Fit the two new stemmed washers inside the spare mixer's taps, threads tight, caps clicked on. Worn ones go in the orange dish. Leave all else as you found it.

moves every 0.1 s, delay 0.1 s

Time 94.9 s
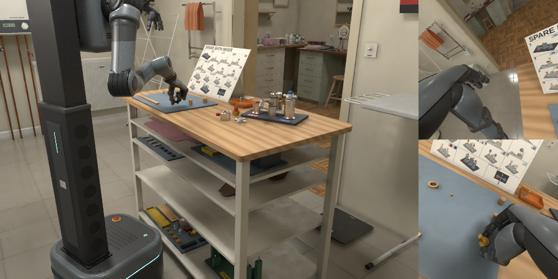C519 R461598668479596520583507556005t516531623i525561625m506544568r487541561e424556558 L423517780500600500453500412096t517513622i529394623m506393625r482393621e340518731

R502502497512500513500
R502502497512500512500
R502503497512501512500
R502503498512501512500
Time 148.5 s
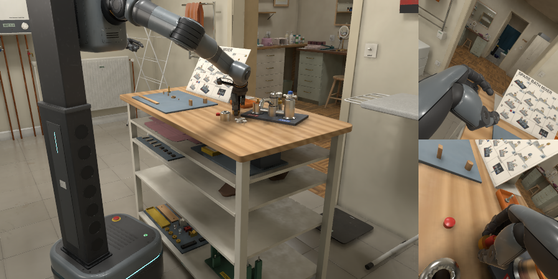C519 R531602641500600500508500600022t516525623i525564625m506564625r487540560e484514552 L396545783582537458454500411019t517478624i526429625m506456575r487460567e293514711

R500476500
R503472499r500501499
R514470498500496500500
R526470496500492500500
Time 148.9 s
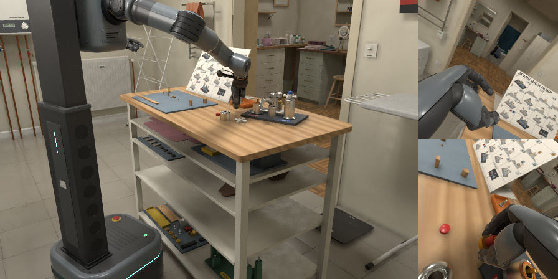C519 R532593640500600500508500600022t516525623i525564625m506564625r487541558e485508550 L396545783582537458454500411019t517478624i526429625m506456575r487460567e293514711

R535471495500489501500
R539472494500488501500
R537476495500488501500
R532482495500489501500
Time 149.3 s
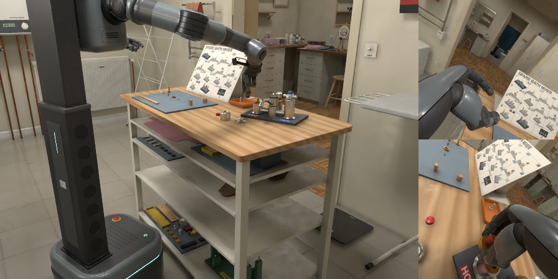C519 R545580638500600500493500600022t516525623i525564625m506563625r487542557e488508555 L396545783582537458454500411019t517478624i526429625m506456575r487460567e293514711

R520496497500493500500
R510508498
R503509499
hold
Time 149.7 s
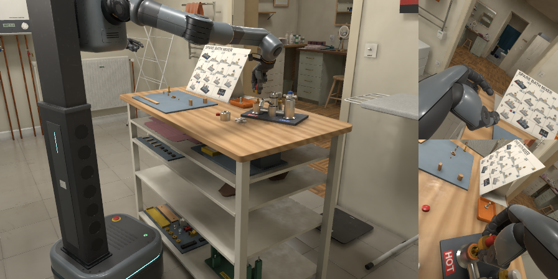C519 R555578637500600500481499598022t516525623i525564625m506563625r487542557e492512564 L397545783582537458454500411019t517478624i526429625m506456575r487460567e293514711

hold
R499500500499500500500
hold
hold
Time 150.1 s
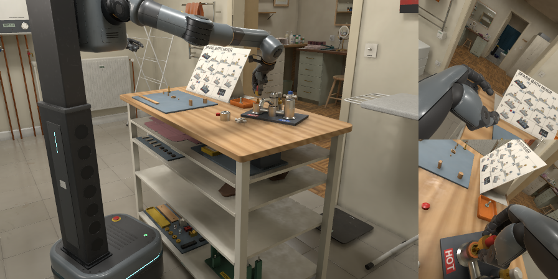C519 R555579637500600500482500598022t516525623i525564625m506563625r487542557e492512565 L396545783582537458454500411019t517478624i526429625m506456575r487460567e293514711

R500505499
R500510498
R499512498
R500511499
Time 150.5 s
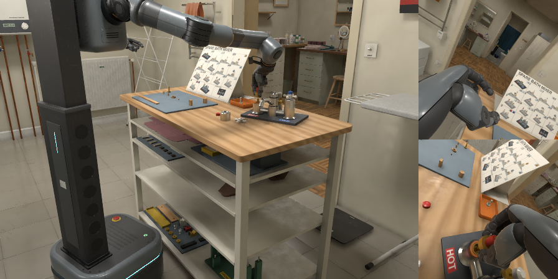C519 R555581636500600500482500598022t516525623i525564625m506563625r487542557e492513565 L396545783582537458454500411019t517478624i526429625m506456575r487460567e293514711

R500511500
R500510500500501500500
R500507500500508500500
R500504500500515499500e496494486
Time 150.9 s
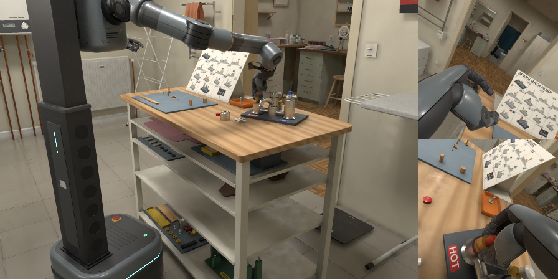C519 R555586636500600500482500598022t516525623i525564625m506564625r487542557e491516566 L396545783582537458454500411019t517478624i526429625m506456575r487460567e293514711

R499502499500518499500 L500499499
R500502499500519500500
R500502500500520500500t503513497i499492498r500501499
R500502500500520500500
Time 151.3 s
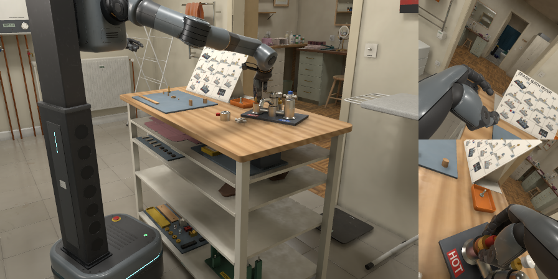C519 R555587637500600500507500600022t516525623i525564625m506563625r487542557e490513560 L396544783582537458454500411019t517478624i526429625m506456575r487460567e293513711

R500502499500520500500
R500502499500519499500
R500502500500511499500
R499502500500504500500
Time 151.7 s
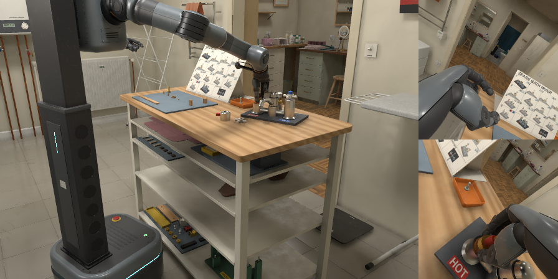C519 R555587637500600500536500593022t517525624i525564625m506563624r486543556e488508555 L396544783582537458454500411019t517478624i526429625m506456575r487460567e293513711

hold
hold
R500500500t502511498i500494498m500496498
R500498500500502500500t501504499i500498499m500498499
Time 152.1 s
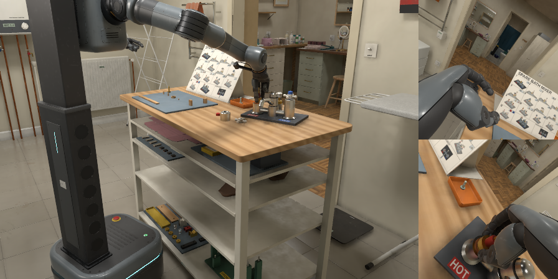C519 R555587637500600500539500592022t516525624i525564625m506563624r486543556e488508555 L396544783582537458454500411019t517478624i526429625m506456575r487460567e293513711

Rt500499500i500501500m500501500
Rt500499500i500501500m500501500
R500499500500495500500t500498500i500502500m500502500
R500499500500489501500t500498500i500502500m500502500
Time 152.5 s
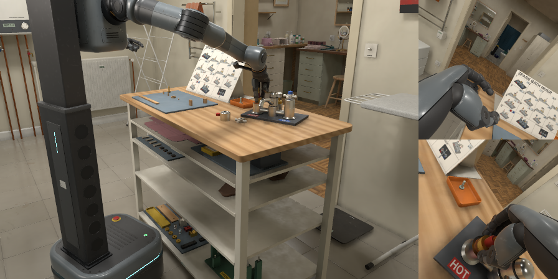C519 R555586637500600500540500592026t516523624i525566625m506565625r486543556e488507554 L397544783582537458454500411019t517478624i526429625m506456575r487460567e293513711

R500499500500487501500t500495500i501507500m500507500r500499502
R502500500500488500500t500491500i501512500m500512500r500499505
R510500502500490500500t500491500i501512500m500513500r500499505
R518500505500490500500t500495500r500499505
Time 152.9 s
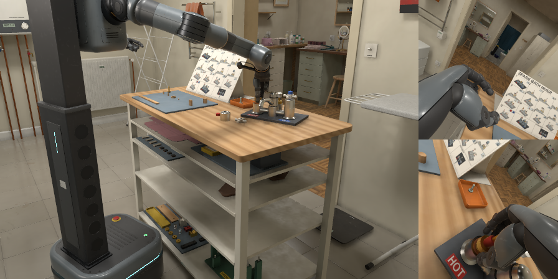C519 R556586637500600500523500597042t516516624i526575625m506574625r487542560e489510557 L397544783582537458454500411019t517478624i526429625m506456575r487460567e293513711

R518501515500489501500r500499505
R513501522500490501500r500499504
R499500513500494500500r500499503
R486499498
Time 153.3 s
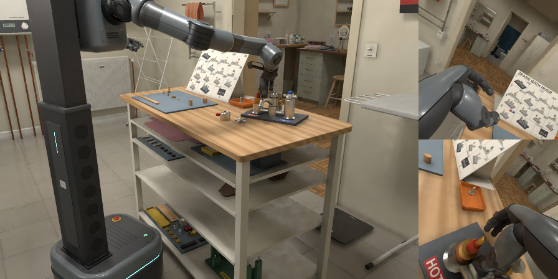C519 R563586644499600501508499600051t516513624i527580625m506580625r487541565e493516570 L397545783582538458454500411019t517478624i526429625m506456575r487460567e293513711

R479498492
R476499496t503500500e495489480
R478499508t506502500
R485500520t507505500
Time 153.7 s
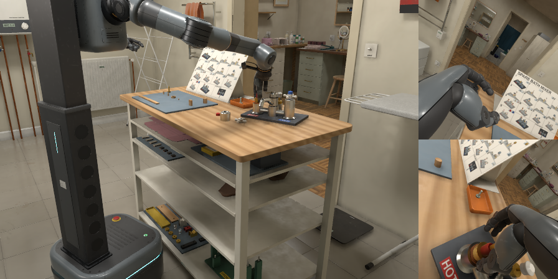C519 R555586641500600500507500600055t513508623i527580625m506580625r487540566e491513563 L397544782582538457454500411019t517478624i526429625m506456575r487460567e293513711

R498500530t506508500
R512499533t503512500 L499502503
R528499515500500499500t498512500
R532500491t497505500
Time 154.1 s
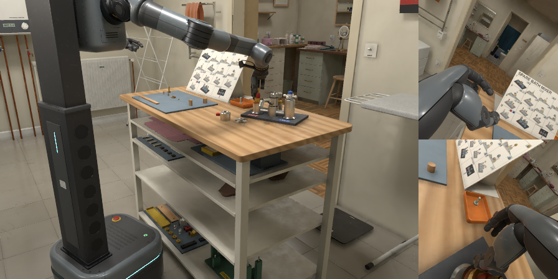C519 R556586652500600500507500600049t521514623i527580625m506580625r487540566e492516569 L396545783583537458454500411019t517478624i526429625m506456575r487460567e293513711

R512500474t497499500 L502499498
R491499469t498497500
R480499478t498497500 L499498498
R476500492t502494501 L499499499
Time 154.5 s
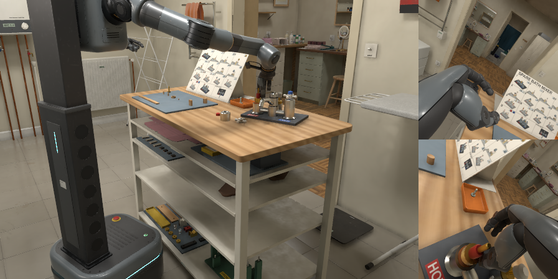C519 R560586642501600500507500600046t513518623i527580625m506580625r487540566e492515568 L397545783582537458454500411019t517478624i526429625m506456575r487460567e293514711

R476501509t506496501
R484500522t507501501 L498501502
R497500531t506506500
R512500533t504511500 L499501502
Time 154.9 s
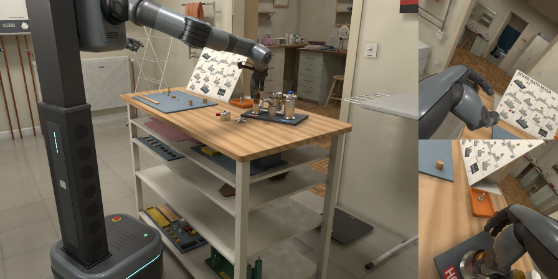C519 R552587647500600499508501600061t521503624i527580625m506580625r487540566e491515565 L396544783582537457454500411019t517478624i526429625m506456575r487460567e293513711

R527499516t498514500
R532500492t496508499
R514500475t497501500e501494495 L502499498
R491499470t497498500
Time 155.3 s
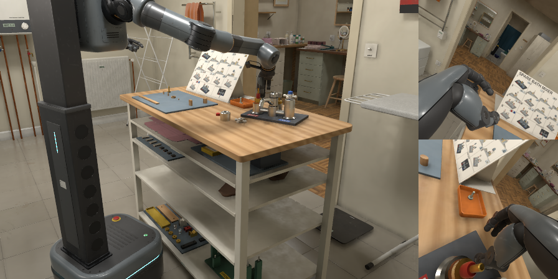C519 R562587647500600500507500600047t519517623i527580625m506580625r487540566e493516572 L397545784582537458454500411019t517478624i526429625m506456575r487460567e292513711

R479499478 L499499498
R475500492t502495501
R478500510t506497501
R485501523t506502500 L498501502
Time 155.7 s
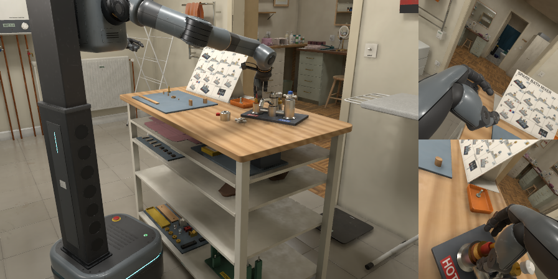C519 R555587640501600500507500600054t513509624i527580625m506580625r487540566e491513563 L397544783582537457454500411019t517478624i526429625m506456575r487460567e293514711

R498501531t505506500
R512499532t503511500
R527499516t498514500 L501501501
R533500493t495509499
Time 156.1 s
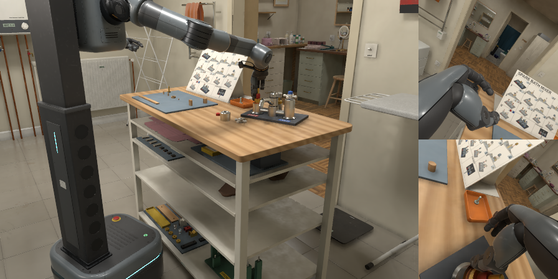C519 R556586651500600500508500600052t522512624i527580625m506580625r487540566e492516568 L396544783583537458454500411019t517478624i526429625m506456575r487460567e293514711

R514501476t497501500 L502499499
R490499470t497498500
R479498478e492488469 L499498498
R476499493t502495501e495489479
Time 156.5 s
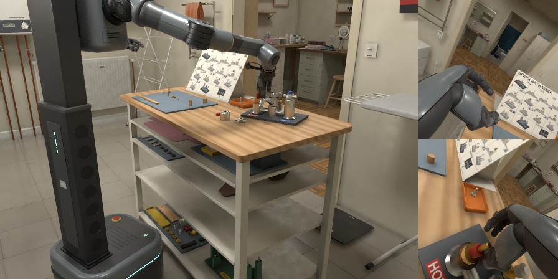C519 R560587642501600500507500600047t513517623i527580625m506580625r487540566e492516568 L397544783582538458454500411019t517478624i526429625m506456575r487460567e293514711

R478501510t506497501
R484501523t507501500 L498502502
R498500531t506506500
R512500533t503511500 L500501501
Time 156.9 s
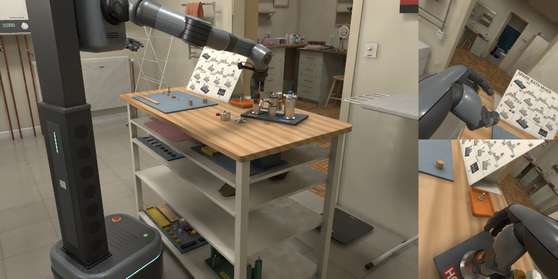C519 R552587645500600499507501600061t519503624i527580625m506580625r487540566e491513563 L397544783582537457454500411019t517478624i526429625m506456575r487460567e293514711

R527499516t498514500
R532500492t496509500 L501500501
R513500476t497502500 L502499499
R491499470t497498500
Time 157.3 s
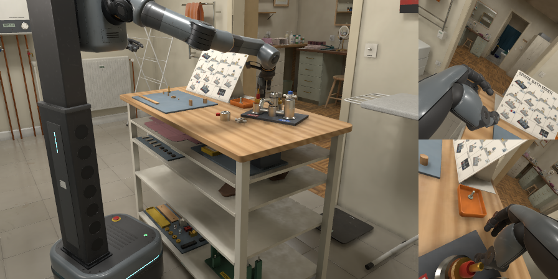C519 R562587649500600500507500600047t520517624i527580625m506580625r487540566e494517574 L396545784583537458454500411019t517478624i526429625m506456575r487460567e292514711

R480498478
R475500492t502494500
R477501509t505497500e498494490
R485500523t506501501
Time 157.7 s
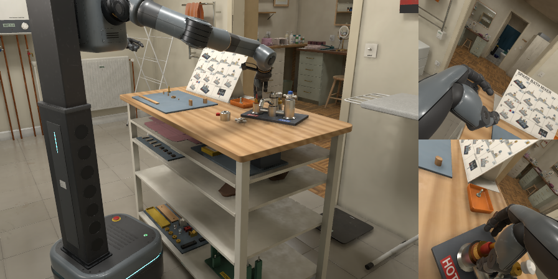C519 R555587640501600500507500600054t513510623i527580625m506580625r487540566e491514563 L397544782582537457454500411019t517478624i526429625m506456575r487460567e293514711

R498500532t505505501
R512500533t503511501 L500501502
R527499517t498515500 L500501502
R533499494t495513499
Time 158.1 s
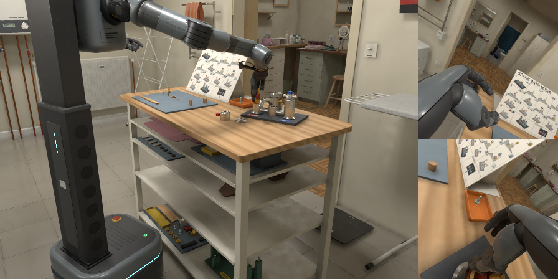C519 R555587651500600500508500600055t524509624i527580625m506580625r487540566e492516568 L396544783583537458454500411019t517478624i526429625m506456575r487460567e293514711

R514501476t496504499 L503500499
R492500470t497499500
R480498478t497497500 L499498497
R475499493t501494501
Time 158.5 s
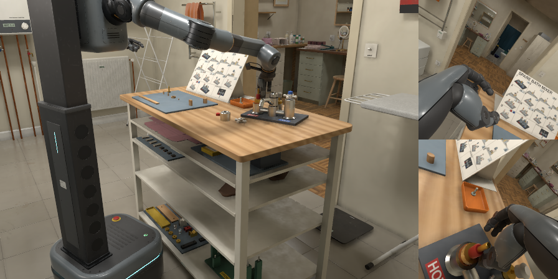C519 R559587641501600500507500600048t512516623i527580625m506580625r487540566e491515565 L397544783582538458454500411019t517478624i526429625m506456575r487460567e293514711

R477500510t505496501e498493490
R484501522t507501501 L498501503
R498500531t506505500
R512500533t504511500 L500501502
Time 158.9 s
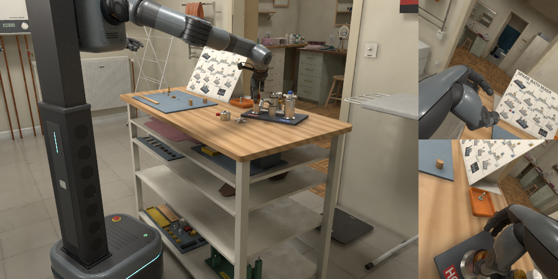C519 R552588645500600499507501600061t518503624i527580625m506580625r487540566e491513563 L396544783582537457454500411019t517478624i526429625m506456575r487460567e293514711

R527499517t498514500
R535499496t494511500
R522500490t496502500 L502500499
R506499494t497498500
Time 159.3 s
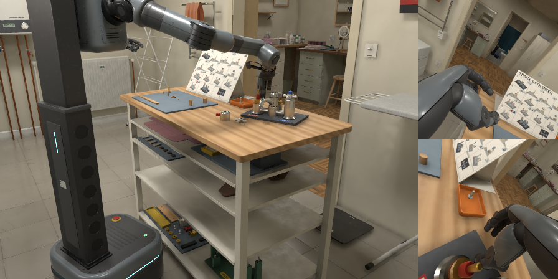C519 R563588650500600500507500600047t519516624i527580625m506580625r487540566e494517574 L396545784582537458454500411019t517478624i526429625m506456575r487460567e292514711

L499499498
R499499500
hold
R500501499500499500500
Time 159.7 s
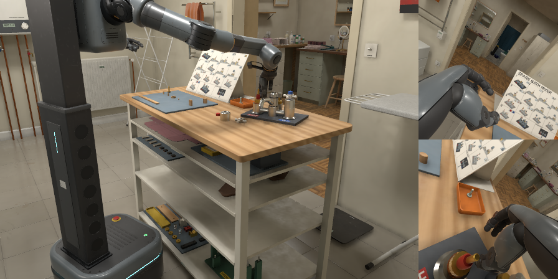C519 R563587648500600500507500600050t517514624i527580625m506580625r487540566e494517575 L396545783583537458454500411019t517478624i526429625m506456575r487460567e293514711

R497500486500493501500
R493499472500486501500
R484498471500483500500
R477499478500483500500
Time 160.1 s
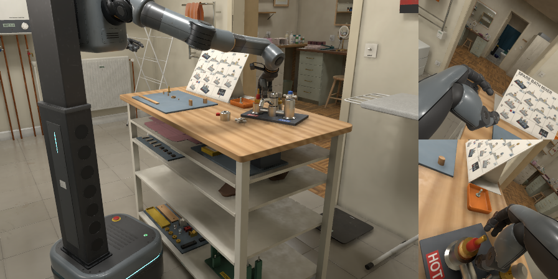C519 R561587641500600500493500600050t517514624i527580625m506580625r487540566e494517573 L397545783582537458454500411019t517478624i526429625m506456575r487460567e293514711

R483499488500483501500
R494499497500483501500
R499500501500483501500
R500501501500483501500
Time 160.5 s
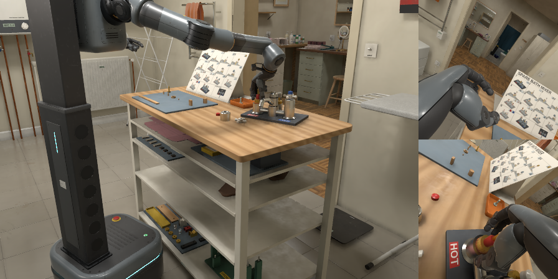C519 R556587636500600500465500594050t517514624i527580625m506580625r487540566e493516572 L397545783582537458454500411019t517478624i526429625m506456575r487460567e293514711

R500500500500483501500
R500499500500484500500
R500499500499490500500
R500500500
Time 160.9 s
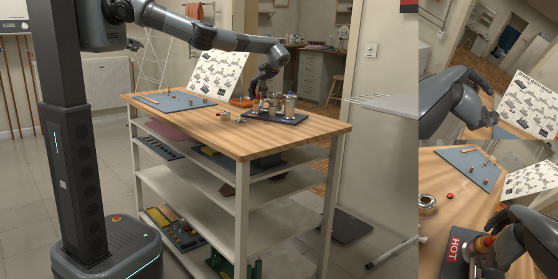C519 R556587636500600501446500584050t517514624i527580625m506580625r487540566e495517580 L397544783582537458454500411019t517478624i526429625m506456575r487460567e293514711

hold
hold
R500500500500501500500t500503500i500497500m500497500
R500501500500502500500t500508500i499492500m500491500
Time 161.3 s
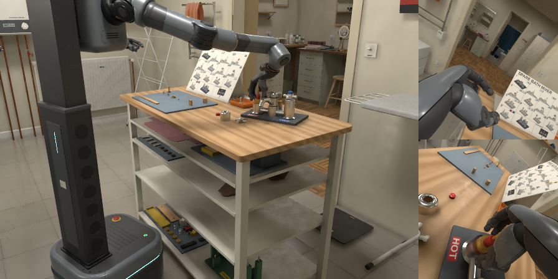C519 R556587636500600500446500584049t517514624i527580625m506580625r487540566e496517581 L397544783582537458454500411019t517478624i526429625m506456575r487460567e293514711

Rt500512500i499488500m500488500
R500499499500501500500t500511500i499487500m500488500
R500499499500502500500t500511500i499488500m500488500
R500499500t500506500i499493500m500494500
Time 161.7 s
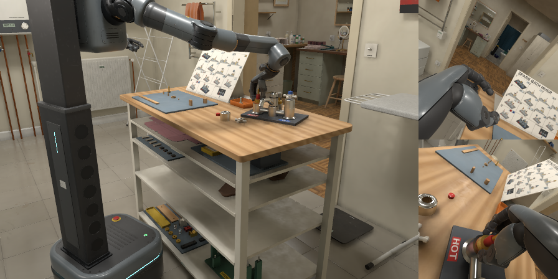C519 R556587636500600500447500585026t517525624i525567625m506567625r487540566e495517581 L397545783582537458454500411019t517478624i526429625m506456575r487460567e293514711

Rt501506498i500495498m500497498
R500500500500502500500t502521493i499489496m500491495r500500498
R500500500501509500500t504533486i499483493m500485492r500500497e498496486
R500499500501516499500t505536484i498481493m500484492
